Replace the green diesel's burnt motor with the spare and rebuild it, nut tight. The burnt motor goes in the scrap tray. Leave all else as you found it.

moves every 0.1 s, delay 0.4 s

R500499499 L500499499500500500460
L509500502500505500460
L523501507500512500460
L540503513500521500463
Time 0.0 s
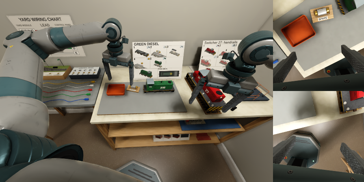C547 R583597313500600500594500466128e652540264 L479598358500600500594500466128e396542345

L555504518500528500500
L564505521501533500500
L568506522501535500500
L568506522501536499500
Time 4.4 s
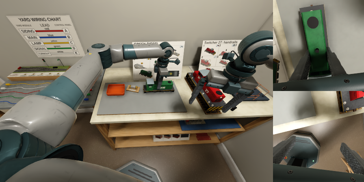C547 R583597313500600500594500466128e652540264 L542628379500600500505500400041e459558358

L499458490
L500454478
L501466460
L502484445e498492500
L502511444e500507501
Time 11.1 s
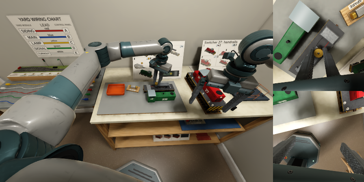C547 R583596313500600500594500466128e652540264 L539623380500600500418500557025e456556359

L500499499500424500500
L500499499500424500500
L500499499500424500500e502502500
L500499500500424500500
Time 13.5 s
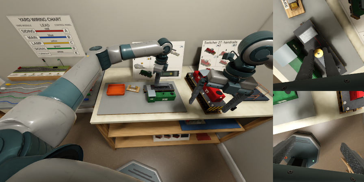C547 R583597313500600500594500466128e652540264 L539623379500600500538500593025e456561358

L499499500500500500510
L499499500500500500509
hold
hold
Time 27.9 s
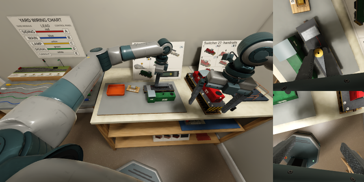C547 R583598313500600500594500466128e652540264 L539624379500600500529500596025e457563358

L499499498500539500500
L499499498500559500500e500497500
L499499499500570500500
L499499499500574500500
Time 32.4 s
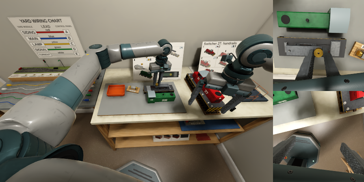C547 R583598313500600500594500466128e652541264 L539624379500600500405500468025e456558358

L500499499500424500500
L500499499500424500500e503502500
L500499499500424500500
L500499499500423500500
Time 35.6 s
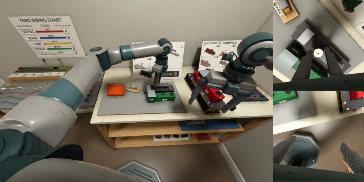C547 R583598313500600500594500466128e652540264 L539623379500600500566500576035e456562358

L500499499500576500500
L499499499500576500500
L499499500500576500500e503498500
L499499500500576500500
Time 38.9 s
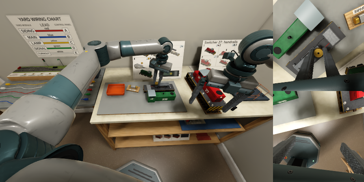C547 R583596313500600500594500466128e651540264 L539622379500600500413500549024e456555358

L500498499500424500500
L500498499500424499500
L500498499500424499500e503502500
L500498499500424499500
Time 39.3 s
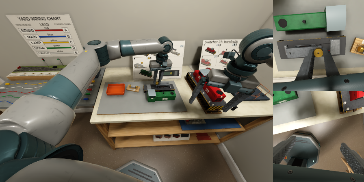C547 R583595313500600500594500466128e651539264 L539621380500600500403500478024e456554358

L500498499500424500500
L500498499500424500500e501501499
L500498499500423500500
L500497499500423499500
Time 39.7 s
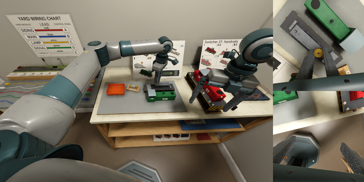C547 R583596313500600500594500466128e651539264 L539622379500600500451500413024e456556358

L500497499500424499500e501502500
L500497499500424500500
L500497500500424500500
L500497500500424500500e503499500
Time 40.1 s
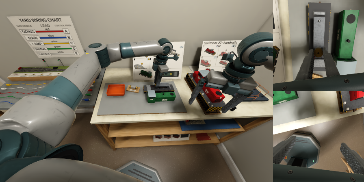C547 R583598313500600500594500466128e652541264 L539624379500600500532500405024e456558358

L500497500501424499500
L500497499501424500500
L500497500500423500500
L499496500500423500500
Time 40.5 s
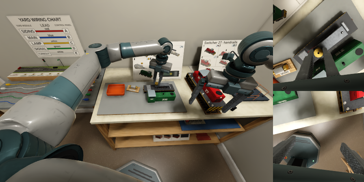C547 R583597313500600500594500466128e652540264 L539623379500600500592500460024e456558358

L499496499500424499500e501501500
L499496499501425500500e502499500
L499496499501440500500
L499497499500463500500
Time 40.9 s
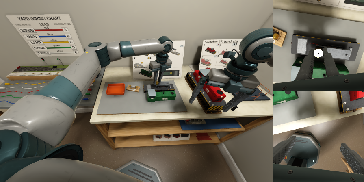C547 R583595313500600500594500466128e651539264 L539621379500600500591500542024e456556358

L499499499
hold
hold
hold
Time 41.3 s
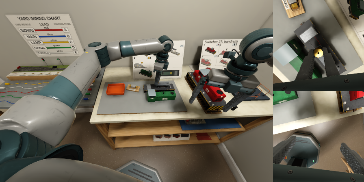C547 R583595313500600500594500466128e651539264 L539620379500600500537500593024e456556358

L499490501501507500500
L499482505501516500500
L498481512500531499500
L498486518500544500500
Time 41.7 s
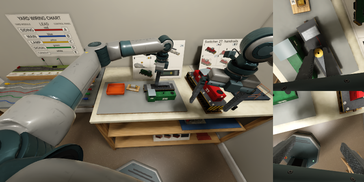C547 R583595313500600500594500466128e651539264 L539620379500600500529500596024e456556358

L497492523500553500500
L498496525500557500500e510497499
L497498525501559500500e510496499
L497500525501559500500e512497499
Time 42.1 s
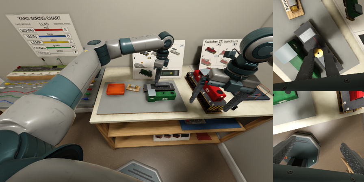C547 R583595313500600500594500466128e651539264 L539616382500600500548500588024e457554358

L497504525501559500500e511501499
L497508524501559500500e512503499
L498513520500560500500
L498518515501560500500
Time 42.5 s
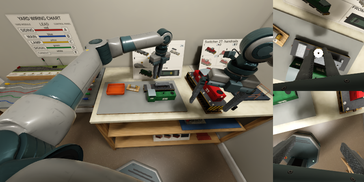C547 R583595313500600500594500466128e651539264 L538615390500600500590500543024e459553358

L499521510501560500500
L498524506501560500500
L499525502500560500500e505514498
L499526500500559500500e503513498
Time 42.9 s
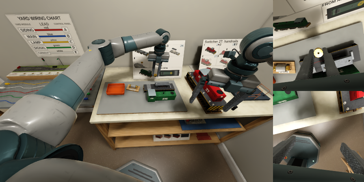C547 R583595313500600500594500466128e651539264 L538618397500600499598500480024e462553358

L499525499500559500500e503513498
L499526499500557500500e504514498
L499525499500544499500e505514499
L499522499501529499500
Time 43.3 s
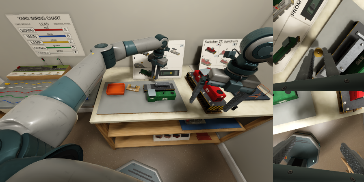C547 R583595313500600500594500466128e651539264 L538625399500600500565500424024e463558357

L499515499
hold
L499502499500502500500
hold
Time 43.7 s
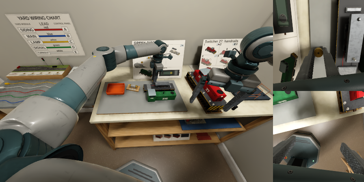C547 R583595313500600500594500466128e651539264 L538634399500600499513499401024e464561357

hold
hold
L499500499500501500520
hold
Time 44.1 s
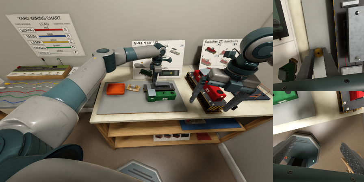C547 R583595313500600500594500466128e651539264 L538637399500600500505500400024e463563357

hold
hold
L499496499
L499483499
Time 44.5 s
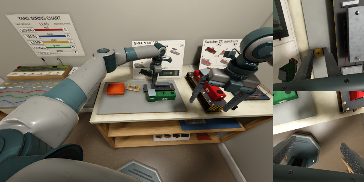C547 R583595313500600500594500466128e651539264 L538637399500600500505500400043e463563357

L499468500
L500450499
L501440495
L509442482
Re499500501 L518453467e508475499
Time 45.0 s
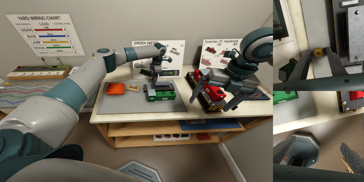C547 R583595313500600500594500466128e651539264 L538636399500600500504500400044e463563357

L526471454e513484498
L528486450e513491497
L523502458e515501498
L516511471e510507498
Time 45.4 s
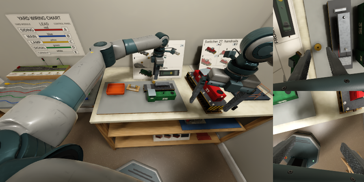C547 R583595313500600500594500466128e651539264 L539619398501600500504500400044e463555358

L508511484e508509499
hold
L500502496
hold
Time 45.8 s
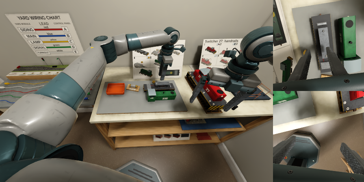C547 R583594313500600500594500466128e651538264 L547612384500600501504501400044e466550357

hold
hold
L499509499500499500500
L498517500
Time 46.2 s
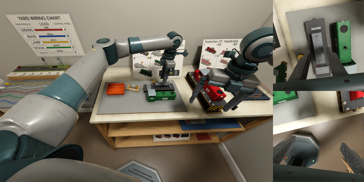C547 R583595313500600500594500466128e651538264 L549616380500600500504500400044e467552357

L498522499e501511499
L498520500
L499513499
hold
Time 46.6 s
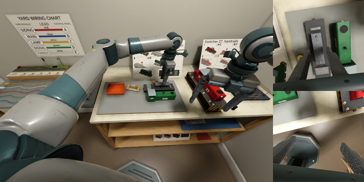C547 R583595313500600500594500466128e651538264 L549617380500600500505500400044e467553357

hold
L499500499
hold
hold
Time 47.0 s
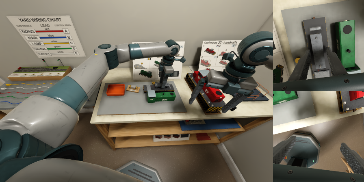C547 R583597313500600500594500466128e652540264 L549626380500600500505500400044e467558357

L499499499500500500460
L499499499500500500460
L499499499500500500470
hold
L499492499
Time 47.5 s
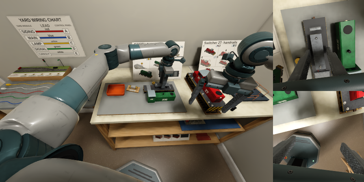C547 R583597313500600500594500466128e652540264 L549626380500600500505500400044e467558357

L499480499
L490473505
L474474514
L457481524
L446489531e458495505
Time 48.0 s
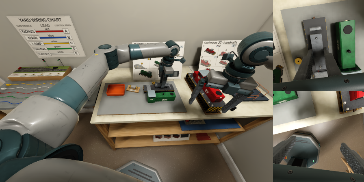C547 R583597313500600500594500466128e652540264 L549626380500600500505500400029e467558357

L441496533e457498504
L440501534e457500502
L447512530
L457528524
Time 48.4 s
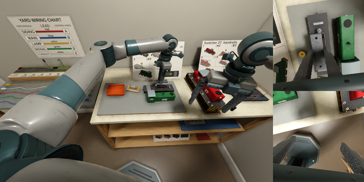C547 R583597313500600500594500466128e651540264 L543619384500600500505500400029e461555358

L471542515
L484548508
L493544503
L497535500
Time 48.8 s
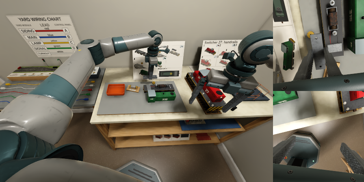C547 R583597313500600500594500466128e652539264 L526619394500600500505500400029e448554359

L499523499
L499512499
hold
hold
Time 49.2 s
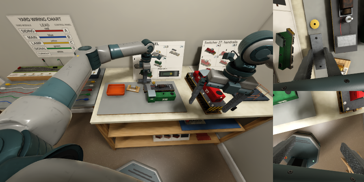C547 R583597313500600500594500466128e652539264 L518633398500600499505499400029e443562358

hold
L500500499500501500500
hold
L500500499500500500515
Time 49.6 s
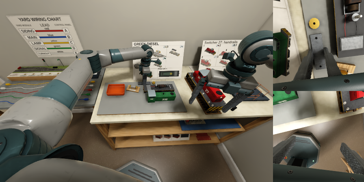C547 R583597313500600500594500466128e652539264 L518639398500600500505500400029e443565358

hold
L499500499500500500500
L499499499
L499491499
L499475499e500484501
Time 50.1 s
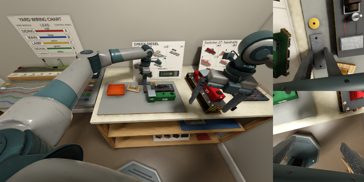C547 R583597313500600500594500466128e652539264 L518639399500600500504500400044e443565358

L500456499
L501441498
L510439492
L526447483
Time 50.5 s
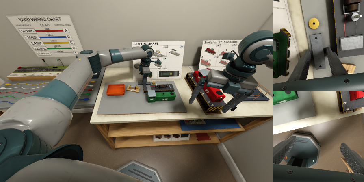C547 R583597313500600500594500466128e652539264 L518638398500600500504500400044e443565358

L542462473
L555478466e544488498
L559490463e549494497
L559497463e550499495
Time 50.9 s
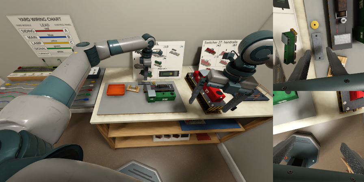C547 R583596313500600500594500466128e652539264 L520621398500600500504500400044e443556359

L551503468e544502494
L537511476
L523513485
hold
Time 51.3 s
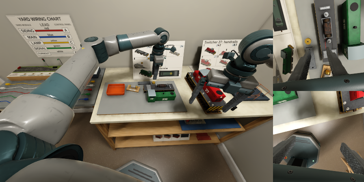C547 R583596313500600500594500466128e651539264 L536614387500600500504500400044e454551359

hold
hold
hold
hold
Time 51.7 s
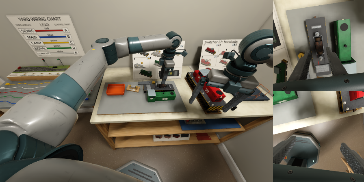C547 R583596313500600500594500466128e651539264 L548616380500600500504500400044e466552357

L499512499500500499496
L498524499
L498532499
L499529499
L499520499
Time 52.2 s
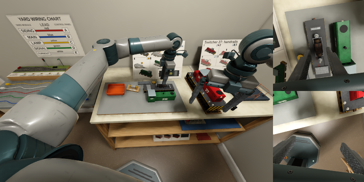C547 R583596313500600500594500466128e651539264 L549617380500600500504500400044e467553357

hold
hold
hold
hold
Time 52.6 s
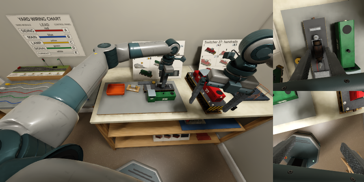C547 R583596313500600500594500466128e651539264 L549625380500600500504500400040e466558357

L498500499500500500460
hold
hold
L499499499
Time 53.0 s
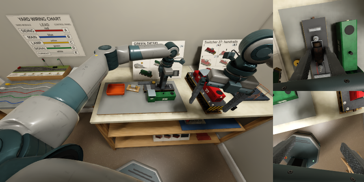C547 R583596313500600500594500466128e651539264 L549628380501600500504500400040e466559357

L499497499
L499486499
L497472499
L487461499e490477503
L473459499
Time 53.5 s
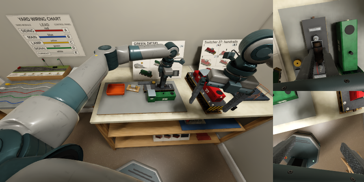C547 R583596313500600500594500466128e651539264 L549628380501600500504500400023e466559357

L454468499
L439482498
L431492497
L427497497
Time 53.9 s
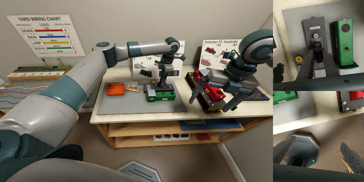C547 R583596313500600500594500466128e651539264 L547620380500600500504500400023e465556357

L426499497e432501496
L426499497
L426499496
L426499496
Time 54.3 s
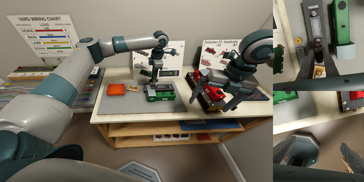C547 R583596313500600500594500466128e652539264 L529614379501600500504500400023e449552359

L426499496
L426499497
L427499497e439499477
L428501497
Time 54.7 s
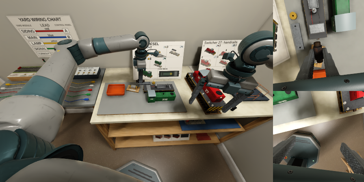C547 R583597313500600500594500466128e652539264 L506615379501600500504500400023e426553357

L433508497
L441516497500501501500
L458524497
L475526498
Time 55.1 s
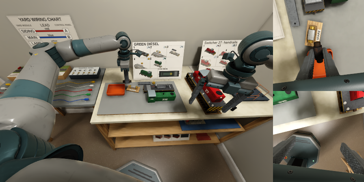C547 R583597313500600500594500466128e652539264 L483615379501600500504500400023e405554350

L489520499
hold
hold
hold
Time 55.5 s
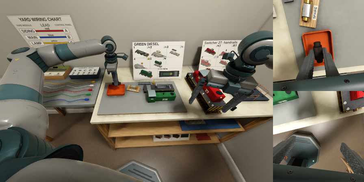C547 R583597313500600500594500466128e652539264 L466621378501600500504500400023e389556342

hold
hold
hold
L501499499
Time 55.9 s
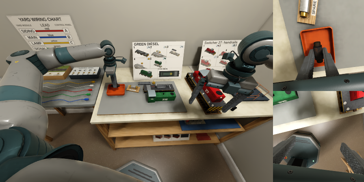C547 R583597313500600500594500466128e652539264 L464625378500600500504500400023e387558341

L502499498
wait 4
L500511499
L500524499
L500530499
